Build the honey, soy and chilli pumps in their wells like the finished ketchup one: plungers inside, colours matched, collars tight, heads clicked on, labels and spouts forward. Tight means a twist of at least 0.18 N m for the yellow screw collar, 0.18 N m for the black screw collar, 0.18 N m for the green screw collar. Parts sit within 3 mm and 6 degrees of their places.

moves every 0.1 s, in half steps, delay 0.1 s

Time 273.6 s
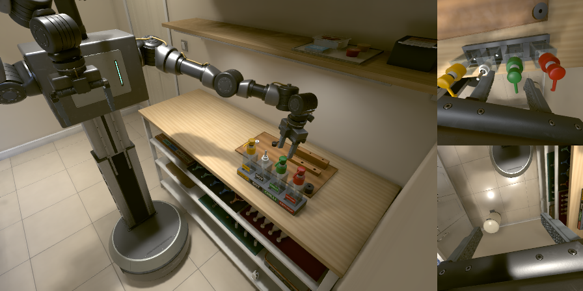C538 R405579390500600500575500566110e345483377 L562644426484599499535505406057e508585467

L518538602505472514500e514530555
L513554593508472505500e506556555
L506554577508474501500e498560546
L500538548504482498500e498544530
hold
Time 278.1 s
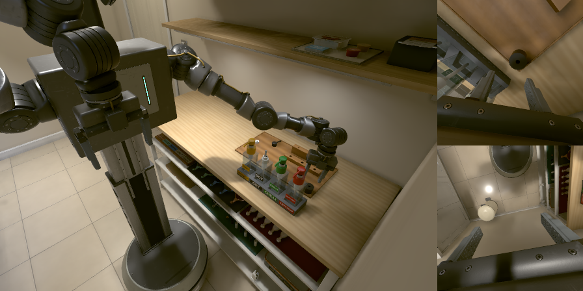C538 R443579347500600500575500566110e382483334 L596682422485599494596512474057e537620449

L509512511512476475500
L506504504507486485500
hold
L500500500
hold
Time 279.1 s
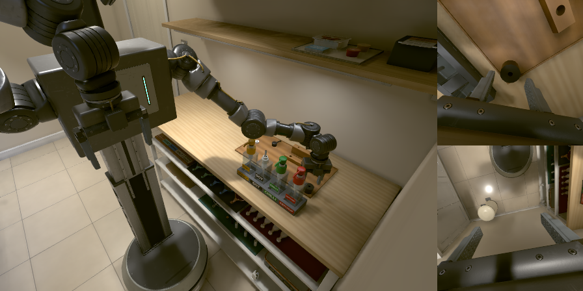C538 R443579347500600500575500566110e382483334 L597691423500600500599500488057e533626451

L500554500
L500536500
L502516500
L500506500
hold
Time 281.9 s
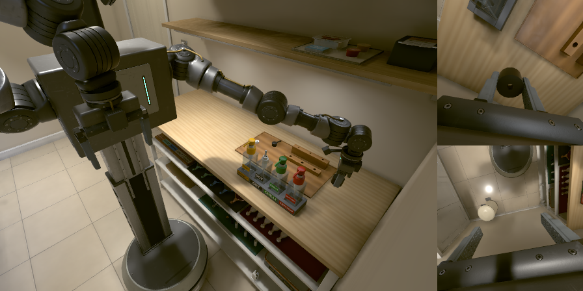C538 R443579347500600500575500566110e382483334 L613667404496600501547501588042e545597433

L503480482
L500494496
hold
hold
hold
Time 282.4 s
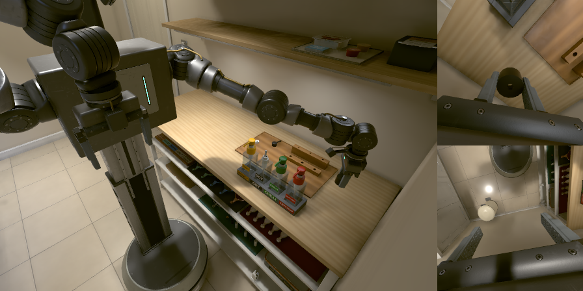C538 R443579347500600500575500566110e382483334 L614663400497600501533500594042e545595430

B494500500
B483500500
B471500500
B460500500
B450500499
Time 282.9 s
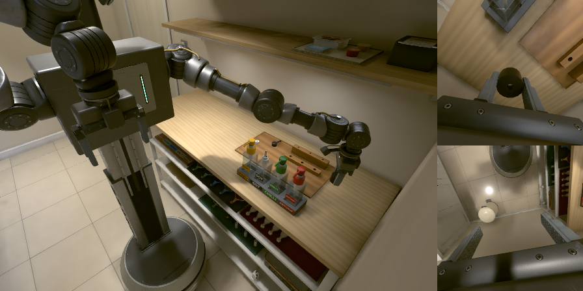C538 R437579355499600501575500566110e375483342 L607664408497600501534500594042e538595438

B443500499
B439500499
B435500500
B434500500
B435500500
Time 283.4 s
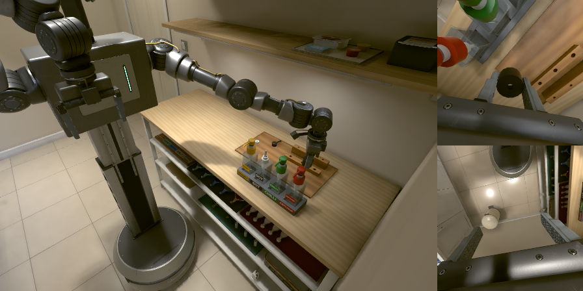C538 R414579380500600500575500566110e353483367 L585664433497600501534500594042e516595463

B439500499
B445500499
B453500499
B462500500
B474500500
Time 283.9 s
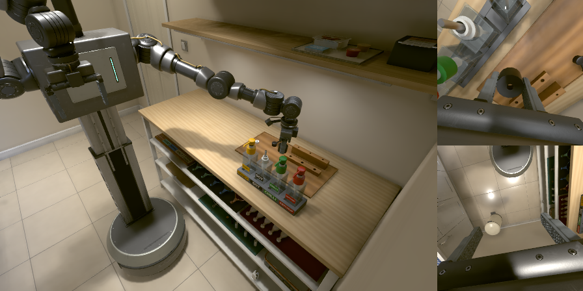C538 R395578402500600500576500565110e335483388 L566663454497600500534501594042e498595483

B486500500
hold
hold
hold
hold
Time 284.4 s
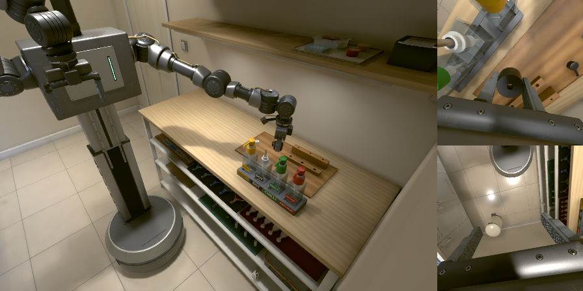C538 R394579404500600500576500565110e333483391 L565664456497600501534500594042e496595486

hold
hold
hold
hold
hold
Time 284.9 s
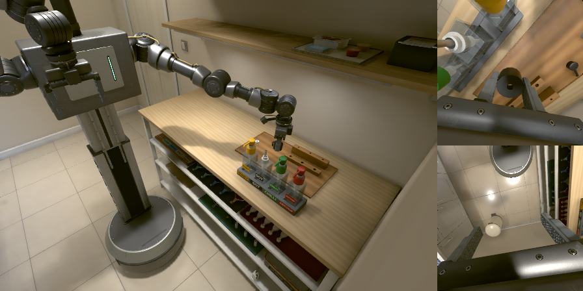C538 R393579404500600500576500565110e333483391 L564663457497600501534500594042e496595486

L498498494500478500500
L493494487500456500500
L488488475502440500500
L483482465504436500500
L479472454504432498500
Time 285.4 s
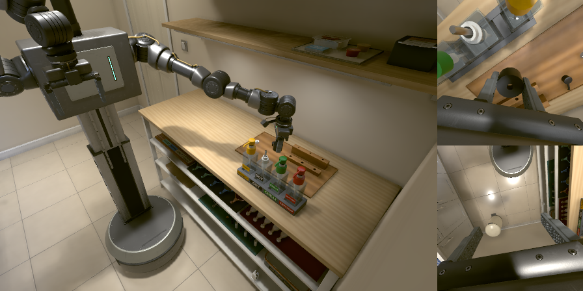C538 R393579404500600500576500565110e333483391 L563662453497600500505500600042e495595483

L473468454504430498500
L469458458502430498500
L464452467502432500500
L463452479502438498500
L467458489502444498500
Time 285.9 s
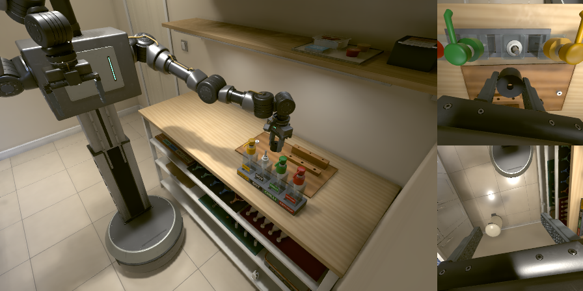C538 R393579404500600500576500565110e333483391 L556653443497600501449498586042e490596475

L474478496500456496500
L484494501498466498500
L492504503498480498500
hold
hold
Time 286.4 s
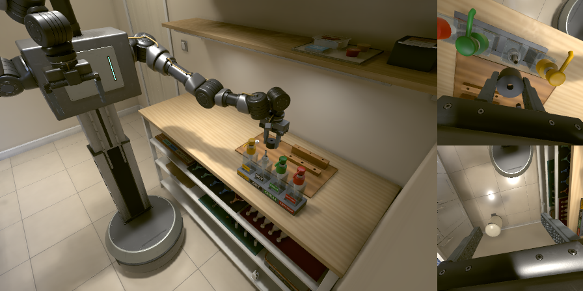C538 R393579404500600500576500565110e333483391 L552649443500600500425500567042e487602475

hold
L490498493500486500500
L483500485500470500500
L476502476500462500500
L474504476500462500500
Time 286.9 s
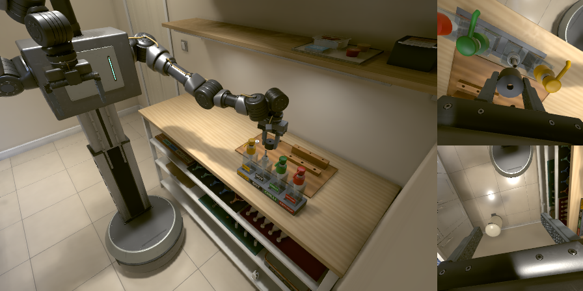C538 R393579404500600500576500565110e333483391 L550649441500600500418500557042e486602474

L479510482500462500500
L487518489500464500500
L494524496500478502500
L498528498
L500528500500498500500
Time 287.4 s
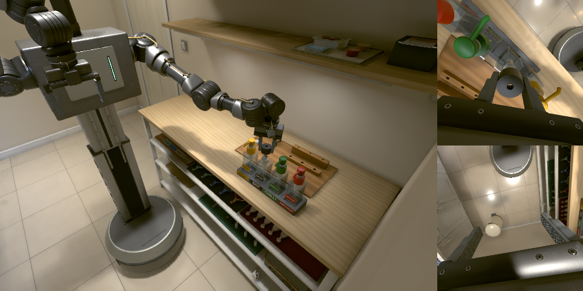C538 R393579404500600500576500565110e333483391 L546654438499600500406499533042e484602470

L500524500
L500520500
L500516500
L500518500
L502520500
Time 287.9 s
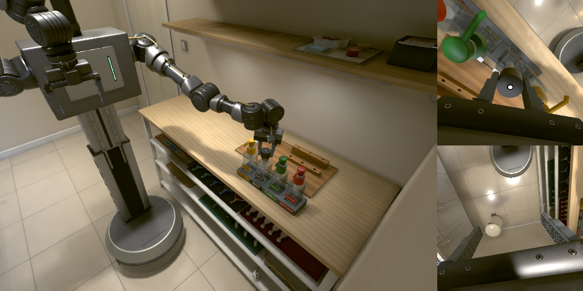C538 R393579404500600500576500565110e333483391 L546659438500600500406500533042e482603469

L502514500
hold
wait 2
L498502500
L500504500
L500506500
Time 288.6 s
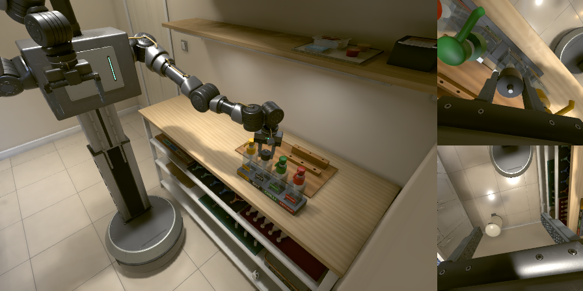C538 R393579404500600500576500565110e333483391 L546661438500600500406500533042e482603469

L500504500
L500504500
L502502500500494500500
L502502500500462500500
L500504498500424500500
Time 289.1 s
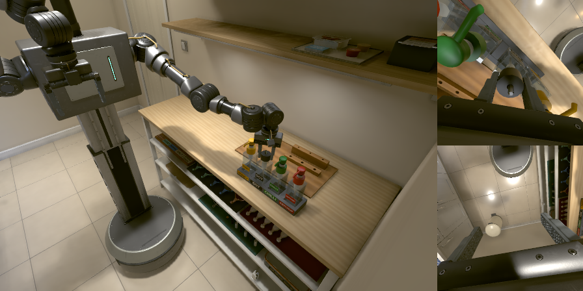C538 R393579404500600500576500565110e333483391 L547662438500600500405500532042e482603469

L498504498500402500500
L500504498500398500500
L502504500502398500500
L502502500502404500500
L500502500500436498500
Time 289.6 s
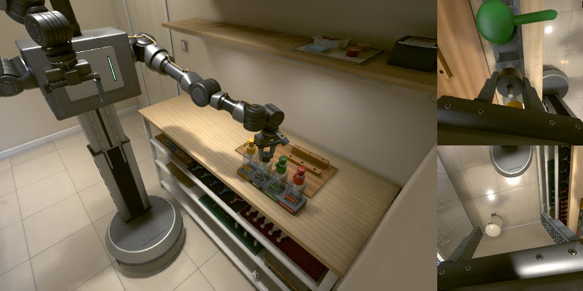C538 R393579404500600500576500565110e333483391 L547664437499600500413500451042e484593465

L498504500500472498500
L498504500
hold
L500500500
hold
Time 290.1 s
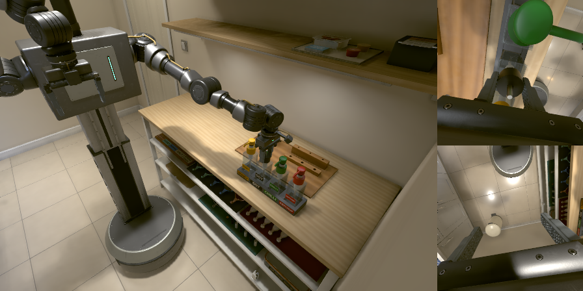C538 R393579404500600500576500565110e333483391 L547664437500600500424501435042e484593464

hold
L500500500500546500500e500516506
L500500500500590502500
L500500500500616500500
L502500500498618500500e493540515
L502500500498618500500
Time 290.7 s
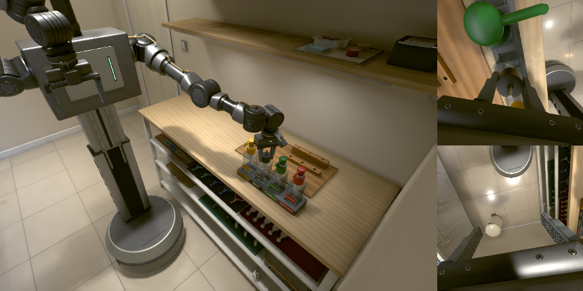C538 R393579404500600500576500565110e333483391 L547664437500600500401500486042e483597466

L502500498498620500500
L500500498498620500500
L500500498498620498500
L500500500498618498500
L500500500498618498500
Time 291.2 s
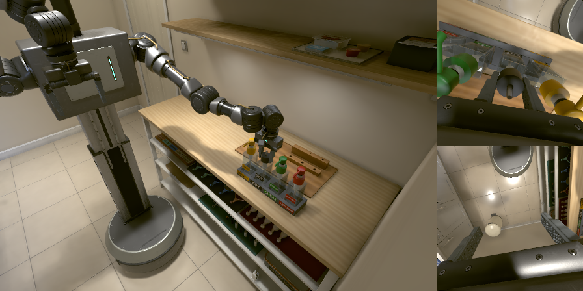C538 R393579404500600500576500565110e333483391 L547664437499600500436499577042e482607471

L502500500498618500500
L502500500498620498500
L500500500498618498500
L500500500498618498500
L502500500498616500500
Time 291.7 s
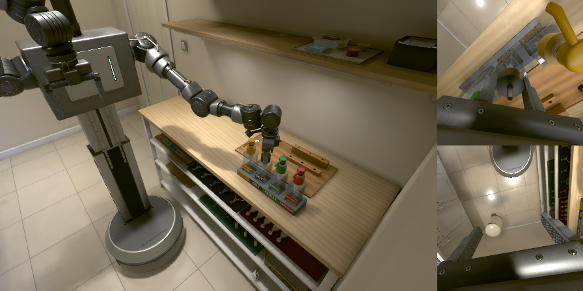C538 R393579404500600500576500565110e333483391 L547665437499600500540500591042e481614477

L502500500498618500500
L500500500498620498500
L500500498498620498500
L500500498498618500500
L502500498498618500500
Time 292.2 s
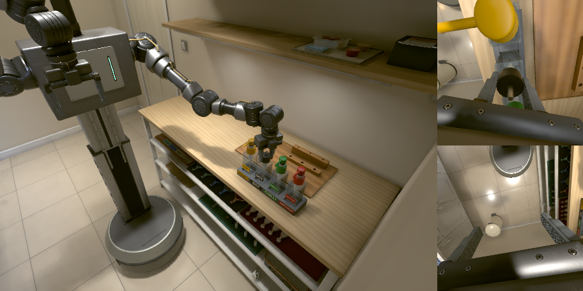C538 R393579404500600500576500565110e333483391 L547665438499600500597500524042e482615479

L502500500498618500500
L500500500498620500500
L500500498498618500500
L500500498498618500500
L500500498498618500500
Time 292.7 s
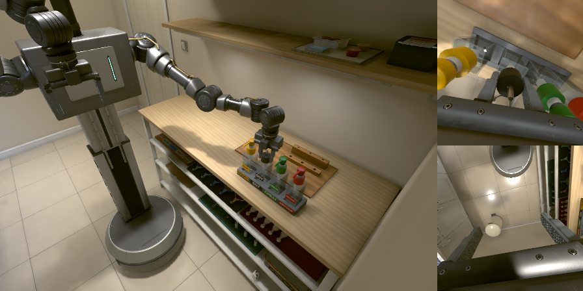C538 R393579404500600500576500565110e333483391 L547665437500600500565501424042e487608481

L502500500498618500500
L500500498498618500500
L500500498498618500500
L500500498498618500500
L500500498498620500500
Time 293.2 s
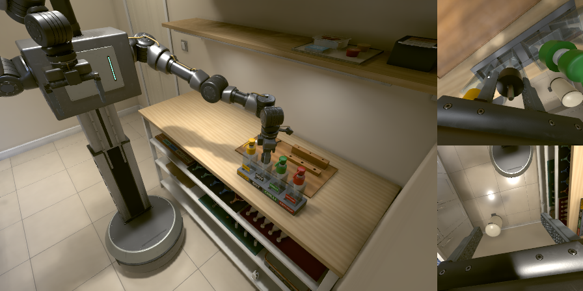C538 R393579404500600500576500565110e333483391 L547665437500600500470500405042e493597482

L500500498498618500500e508476499
L500500498498612500500
L502500500498574500500
L500500500500532500500
hold
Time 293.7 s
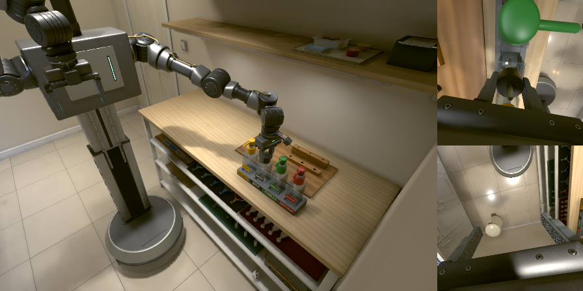C538 R393579404500600500576500565110e333483391 L547665437499600500414499448042e494593482

L500500498
hold
L500500500498500500500
hold
hold
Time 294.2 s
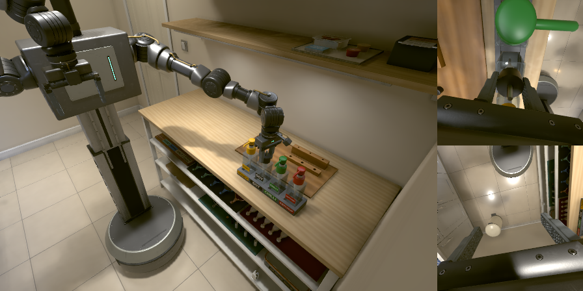C538 R393579404500600500576500565110e333483391 L547665437500600500414500449042e494593482

hold
L500500498500500500511
hold
hold
L500500500500492500500
L500500500500456500500
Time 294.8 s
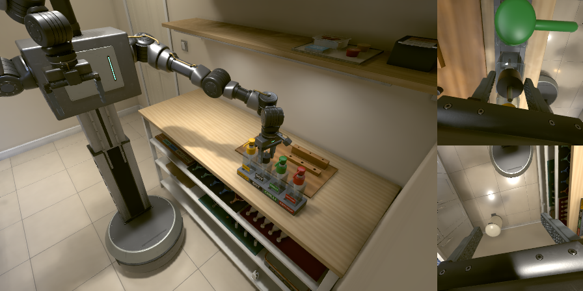C538 R393579404500600500576500565110e333483391 L547665437499600500414500449053e494593481

L500500500500416500500
L500500500500390500500e492526503
L500500502502386500500
L500500500502384500500
L500500500500384498500
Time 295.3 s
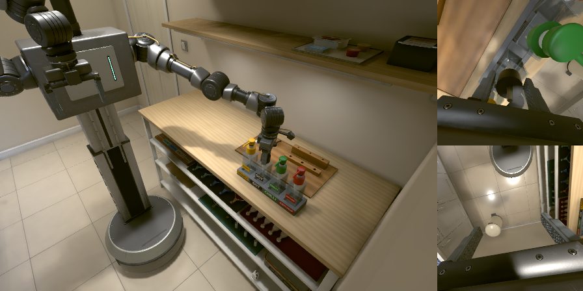C538 R393579404500600500576500565110e333483391 L547665437499600500472500404053e493598482

L498500500500384498500e480546498
L500500502500384500500
L498500500500384500500
L500500500500384500500
L498502500500384500500
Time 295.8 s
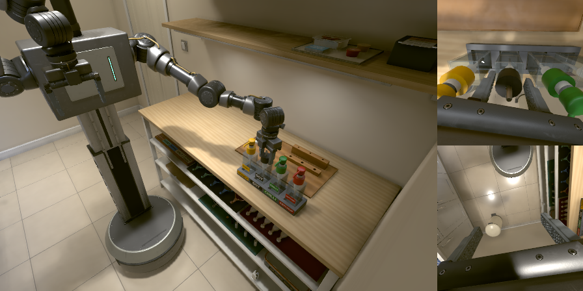C538 R393579404500600500576500565110e333483391 L547665437500600500565500424053e487608481

L500500500500384500500
L500500500500384500500
L500498500500386500500
L498500500502386500500
L500500500502384500500
